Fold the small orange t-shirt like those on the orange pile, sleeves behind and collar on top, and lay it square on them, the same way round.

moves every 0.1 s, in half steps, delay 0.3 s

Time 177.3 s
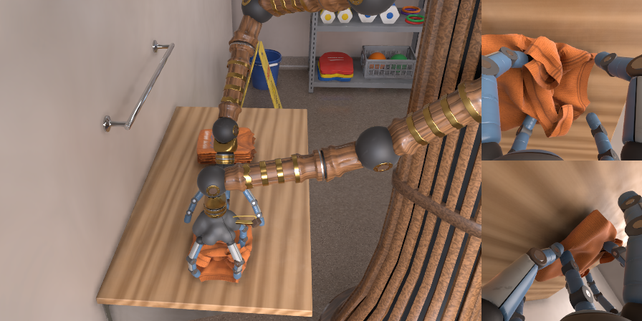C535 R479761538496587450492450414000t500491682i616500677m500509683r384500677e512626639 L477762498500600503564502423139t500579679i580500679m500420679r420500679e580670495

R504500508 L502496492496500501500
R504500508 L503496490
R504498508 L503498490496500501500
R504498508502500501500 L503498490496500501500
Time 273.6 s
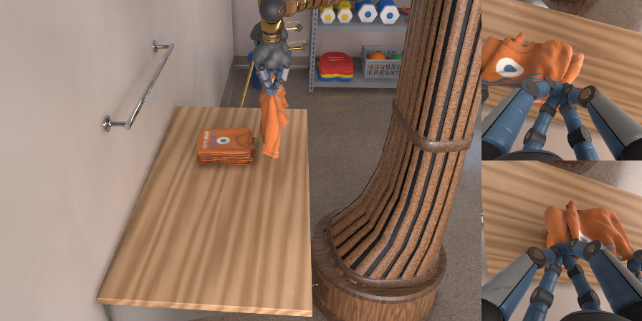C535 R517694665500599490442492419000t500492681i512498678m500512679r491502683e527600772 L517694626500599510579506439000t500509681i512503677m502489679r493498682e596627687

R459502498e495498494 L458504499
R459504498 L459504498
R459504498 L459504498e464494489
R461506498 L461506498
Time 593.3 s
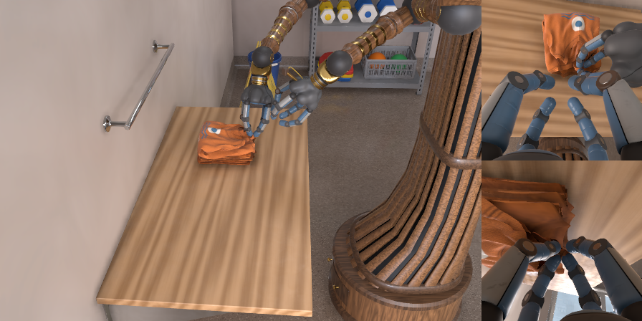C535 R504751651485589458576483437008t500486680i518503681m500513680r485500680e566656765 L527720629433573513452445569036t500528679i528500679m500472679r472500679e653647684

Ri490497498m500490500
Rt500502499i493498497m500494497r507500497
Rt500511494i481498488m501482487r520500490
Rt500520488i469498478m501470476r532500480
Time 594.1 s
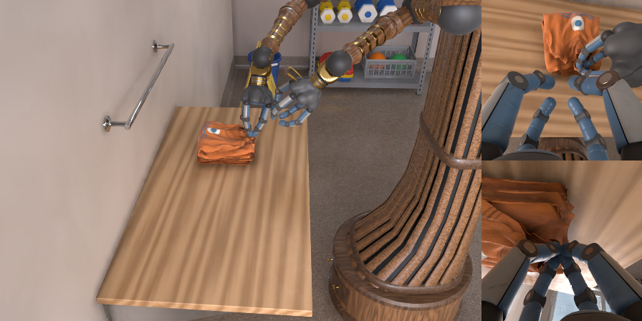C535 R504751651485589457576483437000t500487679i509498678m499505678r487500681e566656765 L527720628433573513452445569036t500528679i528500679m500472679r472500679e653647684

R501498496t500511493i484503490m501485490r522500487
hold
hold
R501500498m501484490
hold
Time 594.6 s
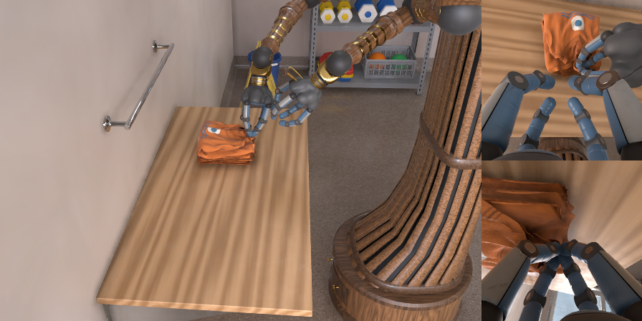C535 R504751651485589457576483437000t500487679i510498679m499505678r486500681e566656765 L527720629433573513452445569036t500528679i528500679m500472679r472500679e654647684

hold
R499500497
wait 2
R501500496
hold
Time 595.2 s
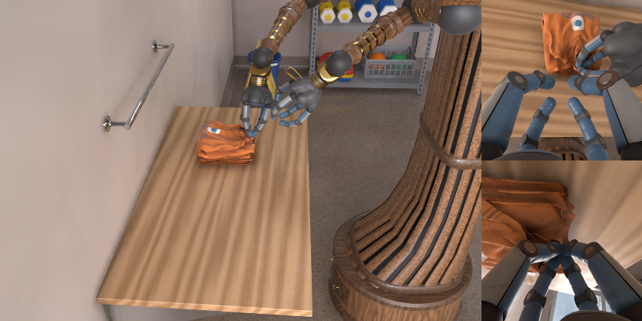C535 R503751651485589457576483437000t500487679i510498679m499506679r486500681e566656765 L527720629433573513452445569036t500528679i528500679m500472679r472500679e654647684

R501500498t500513493i481502488m501482488r524500486
Rt500515491i478502486m501479486r527500483
Rt500513493i481502489m501482489r524499486
Rt500515491i478502486m501479486r527499483
Rt500517489i475502483m501476483r531499480
Rt500519488i471502480m501473480r534499477
Rt500521486i469502477m501470477r537499474
Rt500519488i472502480m501473480r534499477
Rt500521486i469502477m501470477r537499474
Rt500519488i472502480m501473480r534499477
Rt500521486i469502477m501470477r537499474
Rt500523484i466502474m501467474r540499471
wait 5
R502500501
R503498505
R503498509
R503498511t500521486i469502477m501470477r536499474e500490506
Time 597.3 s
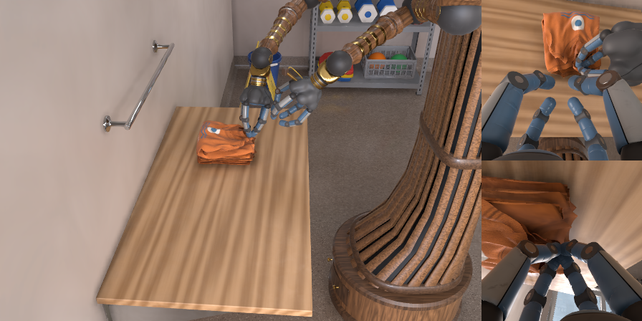C535 R503752651485589457576483437000t500488678i510498679m499505678r487501681e566656765 L527720629433573513452445569036t500528679i528500679m500472679r472500679e654647684

R503496511t500515491i477502485m501478485r529499482e501490509
R503496511t500511494i483502490m501485490r522499487
R503496511
R502496507
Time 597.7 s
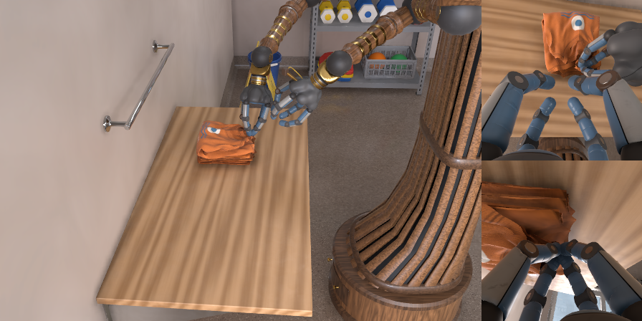C535 R503751654485589457576483437000t500487679i510497679m499505678r486501681e567655767 L527720629433573513452445569036t500528679i528500679m500472679r472500679e654647684

R501496503m501484490
hold
R503498499
hold
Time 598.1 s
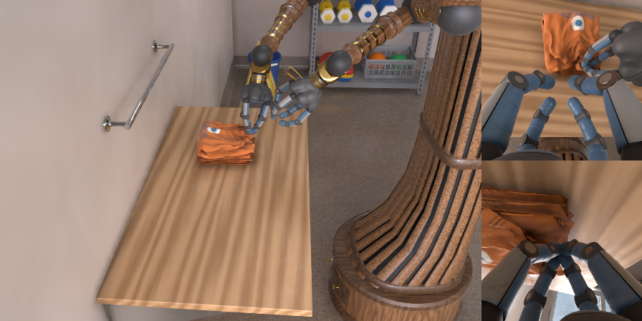C535 R504751656485589457576483437000t500487679i511498679m499506678r486501681e568654768 L527720629433573513452445569036t500528679i528500679m500472679r472500679e653647684

hold
R501498503
R502498507
R502500513
R503500516
R503498516
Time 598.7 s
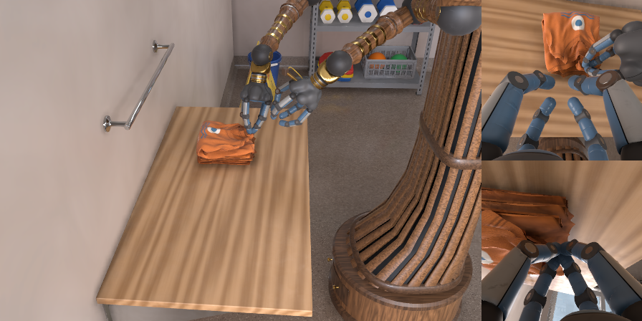C535 R504751657485589457576483437000t500487679i511498679m499506679r486501681e569654769 L527720629433573513452445569036t500528679i528500679m500472679r472500679e653647684

R504498514
R505498512
R503498509
hold
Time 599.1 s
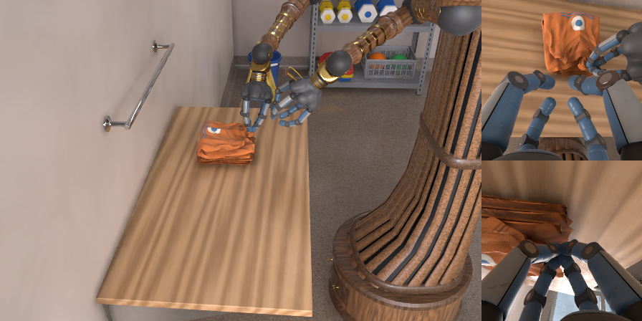C535 R504751660485589457576483437000t500487679i511498679m499506679r486501681e571654771 L527720629433573513452445569036t500528679i528500679m500472679r472500679e653647684

hold
hold
R503498499
hold
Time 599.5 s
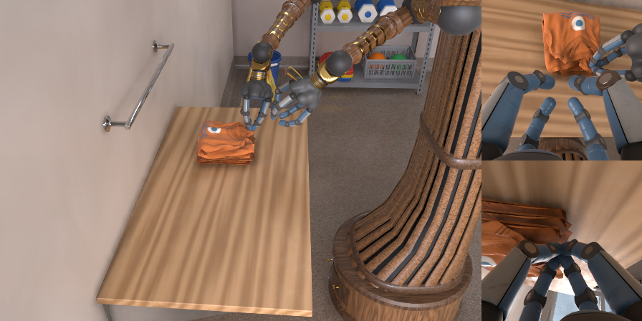C535 R504751662485589457576483437000t500487679i511498679m499506679r486501681e571654772 L527720628433573513452445569036t500528679i528500679m500472679r472500679e653647684

R502498501
R503500505
R503500509
R505500512
R506500514
R505500516
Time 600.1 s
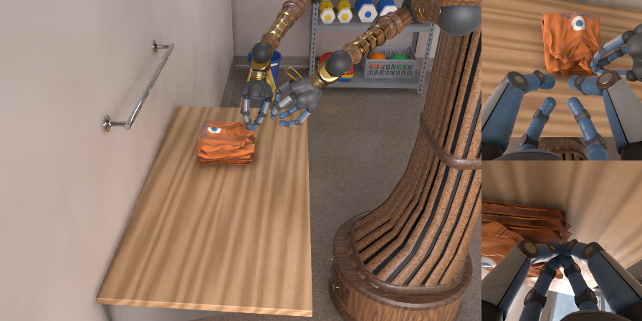C535 R504751663485589457576483437000t500487679i511498679m499506679r486501681e572653773 L527720629433573513452445569036t500528679i528500679m500472679r472500679e653647684

R504500514
R505498510
R505498506
hold
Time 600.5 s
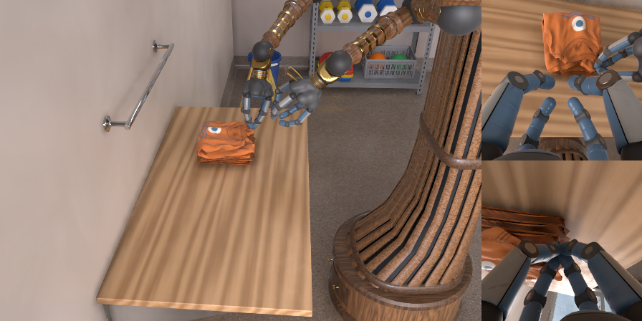C535 R505751667485589457576483437000t500487679i511498679m499506679r486501681e574653775 L527720629433573513452445569036t500528679i528500679m500472679r472500679e653647684

hold
R501498503
R502500507
R501500509
R501498509
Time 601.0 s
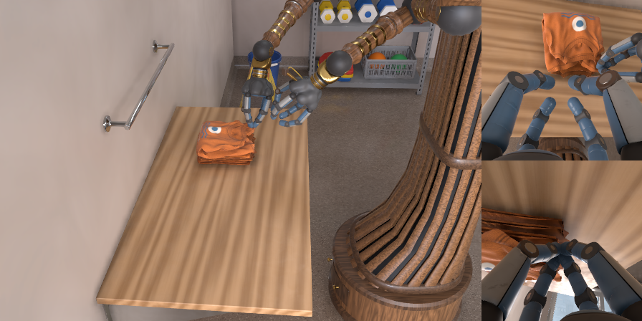C535 R505751668485589457576483437000t500487679i511498679m499506679r486501681e575653776 L527720628433573513452445569036t500528679i528500679m500472679r472500679e653647684

R502498507
R503498505
hold
R502498501
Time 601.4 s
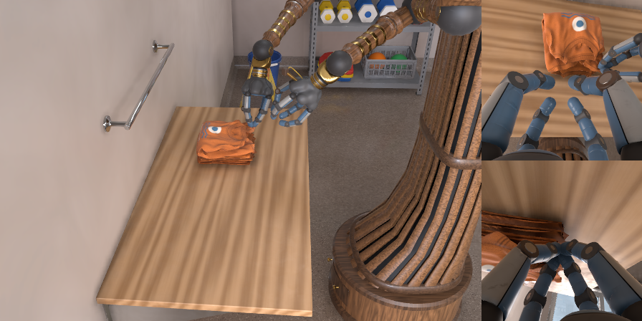C535 R505752670485589457576483437000t500487679i511498679m499506679r486501681e576653777 L527720629433573513452445569036t500528679i528500679m500472679r472500679e653647684

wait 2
Rr522499487
Rt500505496i490502493m501493494r514499491
R503496499t500494499i505502498m501510500r499499496
R503494499t500489499i516502500m501517499r486499499
R502494501t500486501m501520502r486499499e496490501
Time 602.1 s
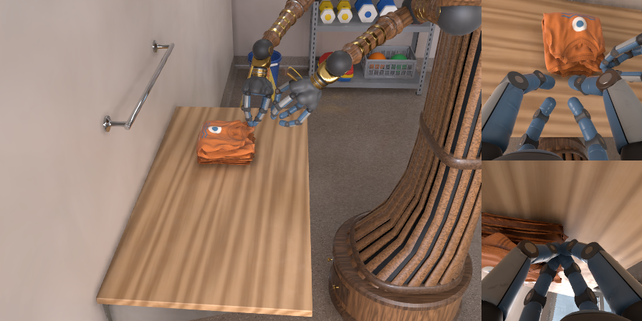C535 R505752671485589457576483437000t500487679i511498679m499506679r486501681e577653777 L527720629433573513452445569036t500528679i528500679m500472679r472500679e653647684

R502494501t500491501r489500500e496490501
R502488501m500507501r496500500e499494502
R501482503
R501474504
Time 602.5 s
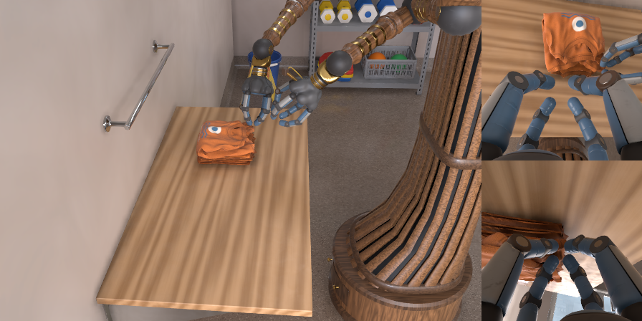C535 R505751672485589457576483437032t500473679i525500679m500525679r474500678e576651778 L527720629433573513452445569036t500528679i528500679m500472679r472500679e653647684

R500468506502500501500
R499464504506500500500
R496464499511502499500
R494464494513502498500
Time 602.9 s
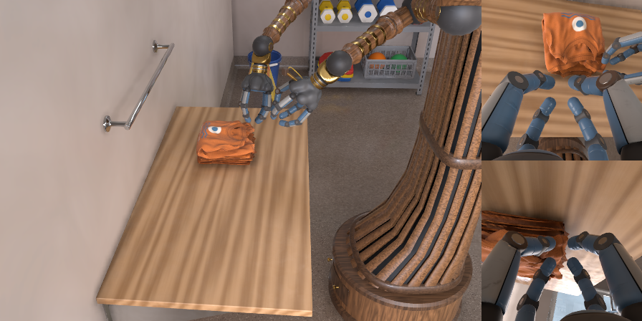C535 R505747672485589457576483437034t500473679i527500679m500527679r473500679e577648779 L527720629433573513452445569036t500528679i528500679m500472679r472500679e653647684

R490464493516502497500
R488462492518502497500
R487462489517502499500e458456472
R487466488517502499500e458456468 L503498499
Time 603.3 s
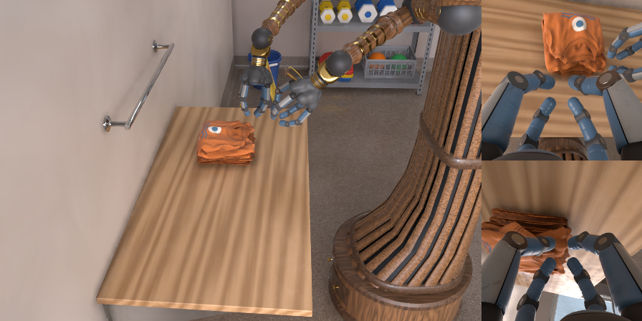C535 R503738673485593467575488435034t500473679i527500679m500527679r473500679e571641777 L527720628433573512452445569036t500528679i528500679m500472679r472500679e653647684

R485468487515502498500
R487474489513502498500
R490482491509502499500
R495490494
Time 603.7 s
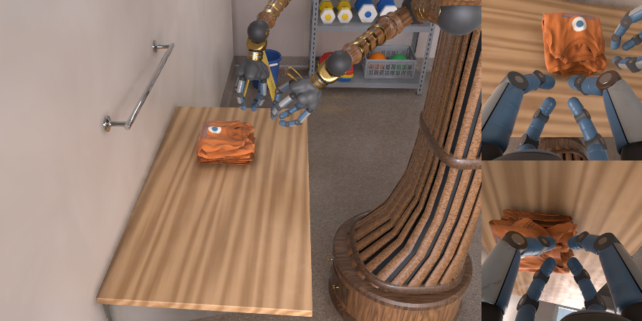C535 R500732672486596477574495433034t500473679i527500679m500527679r473500679e562631770 L527720629433573513452445569036t500528679i528500679m500472679r472500679e654647684

hold
R503498499
hold
Rt500502500i499500500m500499500r502500500 Lt500497500i497500500m500502500r503500500
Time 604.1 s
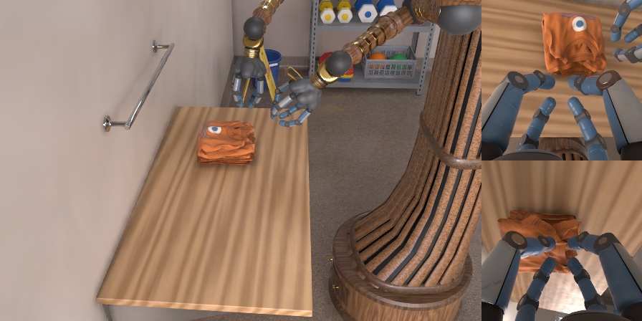C535 R498729670486597482573498432034t500473679i527500679m500527679r473500679e559629768 L527720629433573513452445569036t500528679i528500679m500472679r472500679e654647684

R499498496t500503499i495500498m500496498r504500498 L493500496501502496500t500497499i496500499m500503499r504500498
R499498496501500498500t500502500i499500500m500499500r502500500 L482500497500502492500t500493497i490500496m500510496r511500495e457498503
R495500494t500502499i495500498m500496499r504500499 L469500499502500488500t500499500i499500500m500501500r501500500e445502502
R494502494t500500501i501500501m500501501r499500501 L461502498503500484500t500501501e432514495
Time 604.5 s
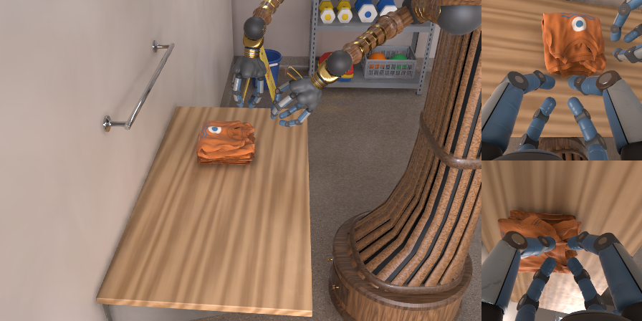C535 R498729670486597482573498432031t500474678i525500679m500525678r475500678e559629767 L527720628434574513452445569032t500526679i526500679m500474678r474500679e652647684

R494504494498500499500 L455504496503502478500e419520491
R492504491499500497500 L451506497503502476500e408520486
R490506491499500497500i501500500 L451510497503502476500e402504486
R491508489 L453514498504502474500e397486487
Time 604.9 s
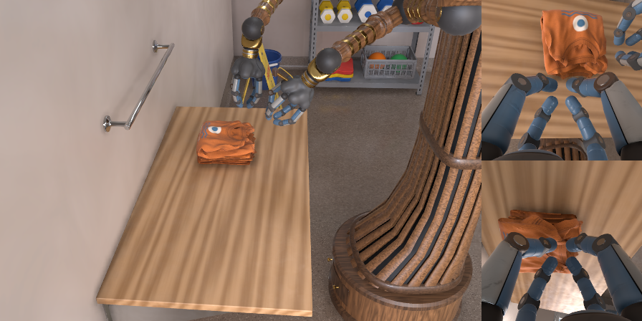C535 R496730669487597482573497432030t500475679i524500679m500524678r476500678e558630766 L519722629444582514446451569030t500525679i524500678m500475678r476500678e638649683

R491508489498500499500 L454514500504502474500
R493508489499500497500 L454514500503502476500
R491510489499500497500 L458516499505500478500
R491512489499500497500 L461518503504500480500
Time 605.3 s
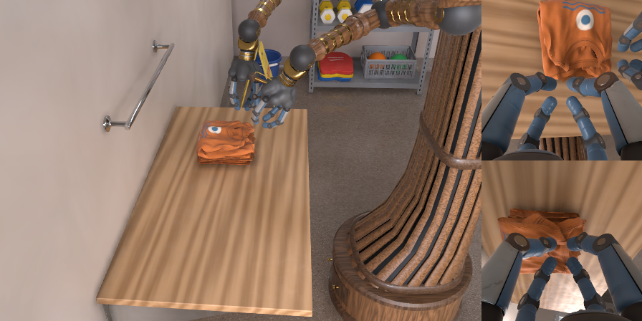C535 R494731668489598481573495432030t500475679i525500679m500525679r475500679e557632764 L509724629459590517439459568030t500525679i525500678m500475678r475500679e617647680

R492516487 L463522503502502482500
R490518486501500498500 L465528504501502484500
R490520486499500496500 L467536504501500484500
R490522486 L469538505503500484500
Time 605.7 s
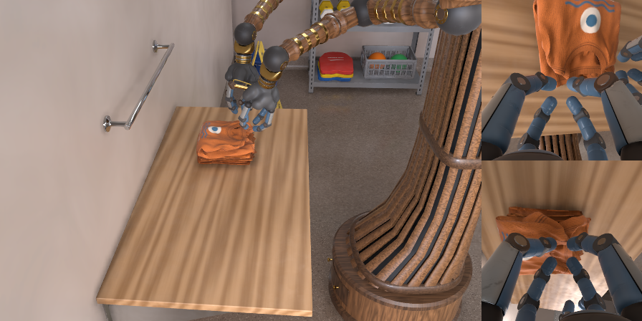C535 R492734666491598480573492432030t500475679i525500679m500525679r475500679e555634761 L500729629475595519434468568030t500525679i525500678m500475678r475500679e601645675

R490522486501500498500e488514477 L473536506502500486500
R493520487501500498500e488512477 L479534506502500488500
R497514491e493512483 L486526506501500490500
R497510495500500500500 L491516501502500494500
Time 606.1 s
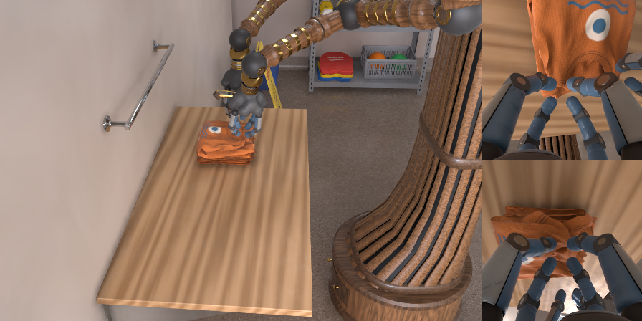C535 R488740663494598479573490432030t500475679i525500679m500525679r475500679e553638756 L492738631489597520430478568030t500525679i525500678m500475678r475500679e589646668

L498506499
L503502499500500500500
L503498499
hold
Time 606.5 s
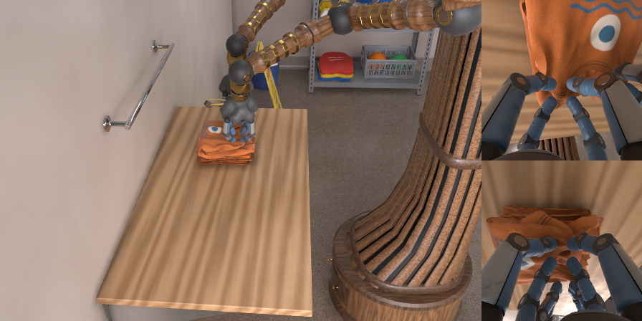C535 R488743661495598479573489432030t500475679i525500679m500525679r475500679e552639754 L490743632494598521429481568030t500525679i525500678m500475678r475500679e584647664

hold
hold
hold
L501498498
hold
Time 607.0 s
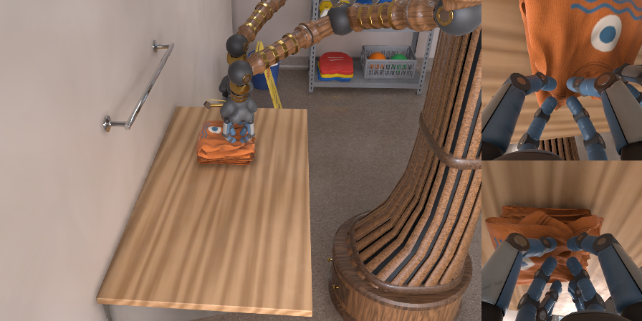C535 R488743662495598479573489432030t500475679i525500679m500525679r475500679e552639754 L490743632494598521429481568030t500525679i525500678m500475678r475500679e584647664

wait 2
R501504496 L503506499
R501512496 L502512501
R503518497 L502518501
R501520496 L502520501
R502522494 L502522501
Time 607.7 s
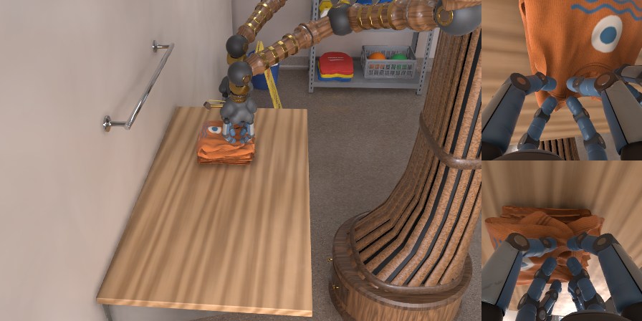C535 R487744661495598479573489432030t500475679i525500679m500525679r475500679e552640753 L490744632494598521429482568030t500525679i525500678m500475678r475500679e584648664

R504520495 L502520501
R503518497 L503518499
R501514498 L503514499
L503508499
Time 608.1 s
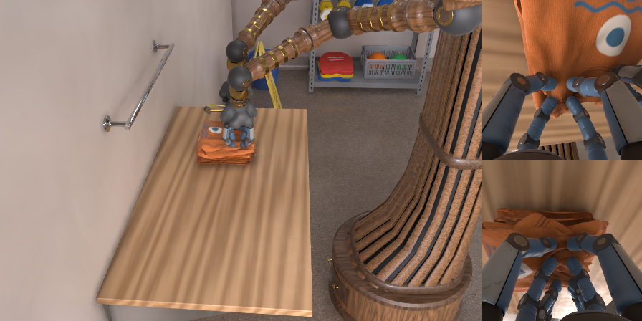C535 R488750661495598479573489432030t500475679i525500679m500525679r475500679e552644752 L490750633494598521429482568030t500525679i525500678m500475678r475500679e584651663

Rt500498500i501500501 Lm500499501r499500500
Ri502500501 Li501500501m500498502
Li501499501
Rt500497501 Li502499501
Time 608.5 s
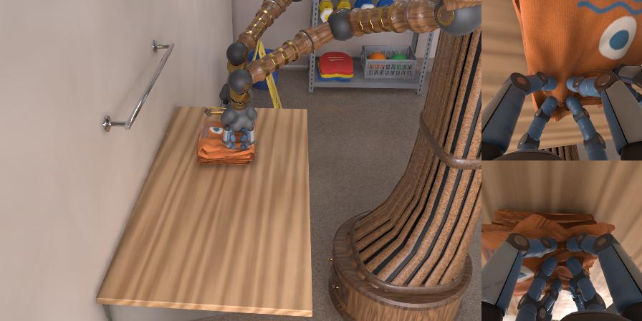C535 R487750661495598480573490432030t500476678i524500678m500525679r475500679e552644752 L490751633494598520429482568029t500525679i524501678m500476678r475500679e584652663

Lm500497502
hold
R503502499t500497502i503499502 L501502498m501496502r500499501
hold
R503502499 L503502499i502499501m501496502
R503500499 Li503499501
Ri503500502 L503500499
hold
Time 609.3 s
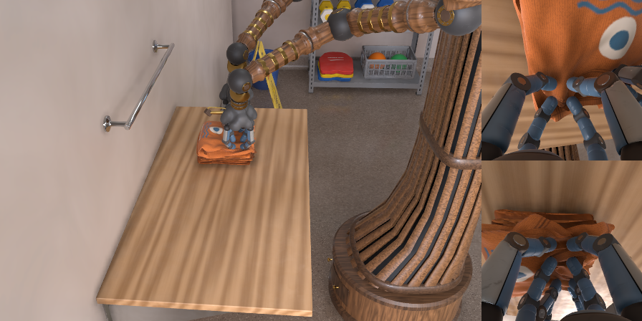C535 R488750661495598479573490432031t500475679i525500679m500525679r475500679e552644752 L490750633494598520429482568030t500525679i525500679m500476678r475500679e584652663

Li502499501m500496502
Ri504500501 Lm500496502
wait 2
R502500501 Lm500496502
Ri503500502
Rt500504500i497500500m500496500r504500500 Lt500496500i496500500m500503501r505500499
Rt500505500i495500500r505500500 Lt500495500i495500500m500505500r506500499
R503502499t500505500i495500500m500495500r505500500 Lt500495500i495500500m500505500r506500500
Rt500505500i495500500m500495500r505500500 Lt500495500i495500500m500506500r505500500
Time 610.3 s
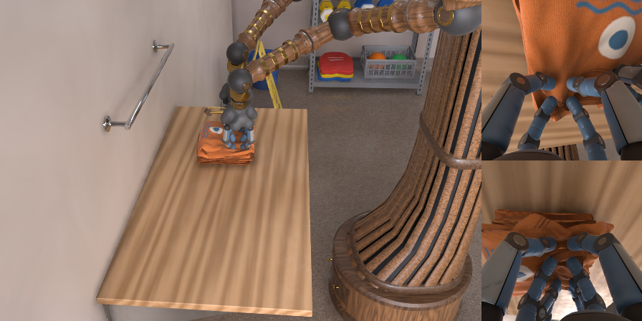C535 R487750661495598479573490432031t500475679i525500679m500525679r475500679e552644752 L490750633494598521429481568030t500525679i526500679m500475679r475500679e584652663

Rt500505500i495500500m500495500r505500500 L501500498t500495500i495500500m500505500r505500500
Rt500505500i494500500m500495500r506500500 Lt500495500i494500500m500506500r506500500
Rt500506500i494500500m500495500r507500500 Lt500494499i494500499m500506499r506500499
Rt500506499i494500499m500494499r507500499 L503502499t500494499i494500499m500507499r507500499
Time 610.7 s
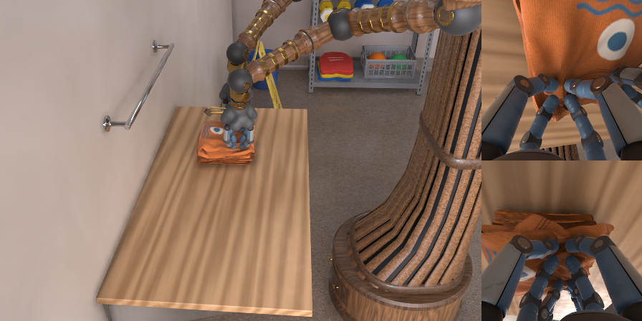C535 R488750661495598479573490432017t500482679i519500679m500519679r481500680e552644752 L490750633494598520429482568016t500518679i519500679m500482680r482500679e584652663

Rt500506499i493500499m500494499r508500498 Lt500494499i494500499m500507499r507500499
Rt500506499i493499499m500494499r508500498 L503500499t500495500i494500500m499507499r507500499
Rt500502499i497499499m500493499r508500498 Lt500495500i493500499m499502499r508499500
Rt500501499m500492499r504500498 Lt500494499i491500498m499501498r504499498
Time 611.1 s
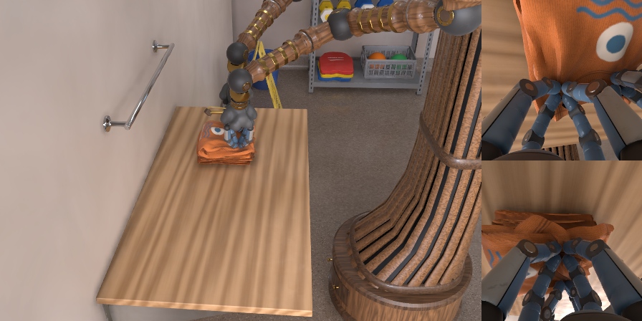C535 R488750661495598479573490432008t500487680i515501680m500515680r486500680e552644752 L490750633494598520429482568006t500512679i515500680m501486680r487501680e584652663

Rt500505497i491500495m500492495r509500495 Lt500492500i495500498
R501500498t500515492i477500487m500480486r522501486 Lt500490499i492500496m499507497r509500496
Rt500523486i466500477m500468476r531501478 Lt500485490i478501487m500521489r527500489
Rt500526483i462499472m501464472r533500474 Lt500477483i466501477m500534479r541501479
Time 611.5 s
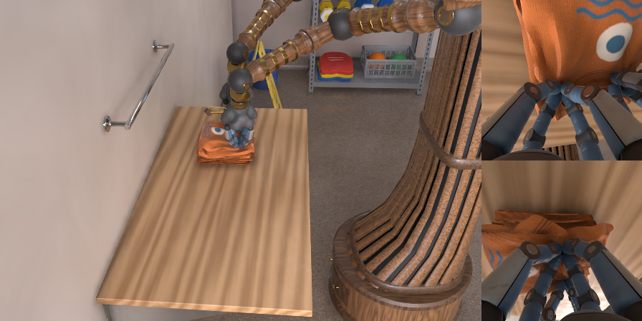C535 R488750661495598479573490432006t500488680i515500681m500513682r488499681e552644752 L490750633494598521429481568005t500510681i513499682m501485680r487500682e584652663

Ri463499473m501464473r532499475 L503500497t500472478i458501470m499540471r548501469
Rt500523484 Lt500473480i460500471m499535474r547501468
R501500496
L503502499
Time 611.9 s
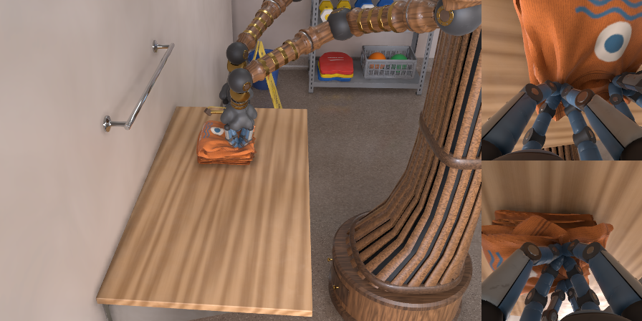C535 R487750661495598479573489432002t500491678i510499678m498512679r492501678e552644752 L490750633494598521429481568000t500507681i510500681m500493678r491499684e584652663

Li459500470
R503502499
hold
Li459499470
L501500498
hold
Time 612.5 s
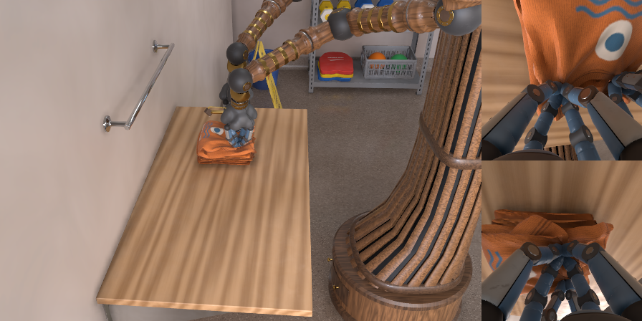C535 R488750661495598479573490432002t500491679i510500679m499512680r493501678e552645752 L490750633494598521429481568000t500508681i511501681m501493678r490500684e584652663

hold
L503502499
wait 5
R501498496 L501496498
R501492496 L501492498
R503486499 L503488499
R503482499 L503484497
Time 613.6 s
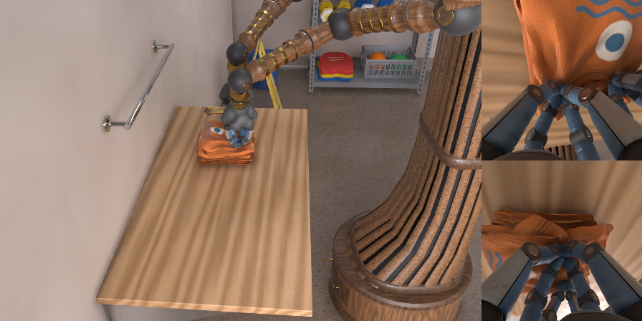C535 R487750661495598479573490432002t500491679i510500679m499512680r493501678e552645752 L490750633494598521429481568000t500508681i511501681m501493678r490500684e584651663

R503482499 L503482497
R505482497 L505482497
R509482499 L507484498
R511484499 L509486499
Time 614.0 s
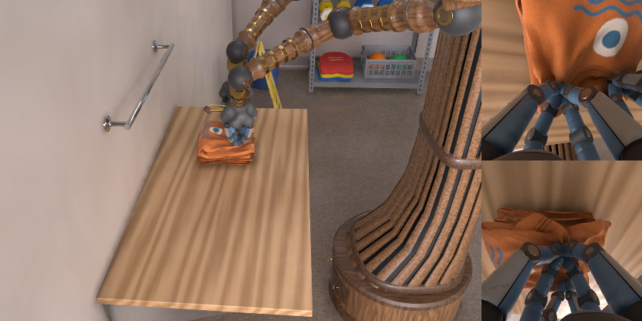C535 R487747661495598479572490432002t500491679i510500679m499512680r493501678e552643753 L490746632494598521429481568000t500508681i511501681m501493678r490500684e584650664

R511488499 L509488499
R509490499 L507490498
hold
Lt500489493i482499490m499511494r517500487
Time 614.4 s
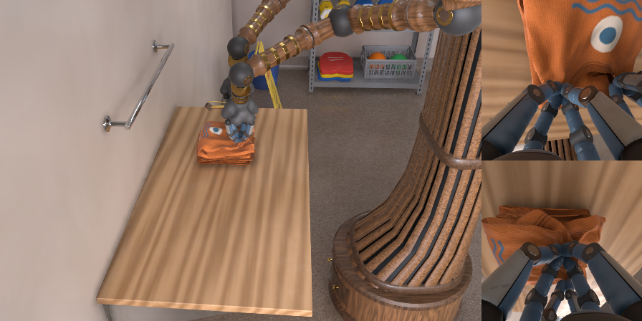C535 R489744661495598479573490432002t500491679i510500679m499512680r493501678e553641754 L491744633494598521429481568000t500508681i511501681m501493678r490500684e586649665

Li483499490m499510494
Lt500489493i483498490m499510494r517500487
L503498499i483498489m500511493
Lt500492495i487498493m499506496r514500492
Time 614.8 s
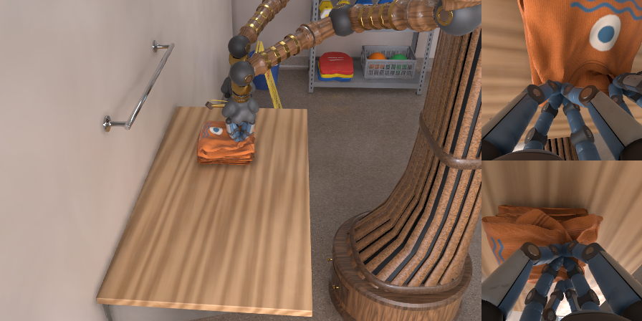C535 R489744661495598479573489432002t500491679i510500678m499512680r493501678e553641754 L491743632494598521429481568000t500509681i511501682m500493678r488500683e586649665

Lt500495496i492498495m499502498r509500494
Lr510501494
Li492498495r510501494
Lt500495497m499503498
R505498497 Li492498496
R507498498 L505498497
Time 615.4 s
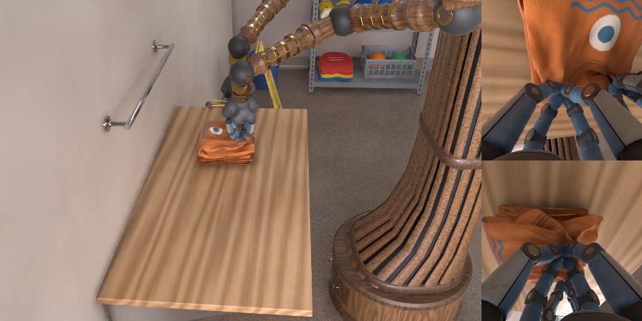C535 R489744661495598479573489432002t500491679i510500679m499512680r493501678e553641754 L491743633494598521429481568000t500510679i512500681m500491678r487500682e586649665

R509498499 L507498498i492498496r509501495
R513498498 L511498497m498503499
R517498499 L513498498t500496497
R517498499 L513498498i492498496
R515498498 L511500497i492498496m499503498
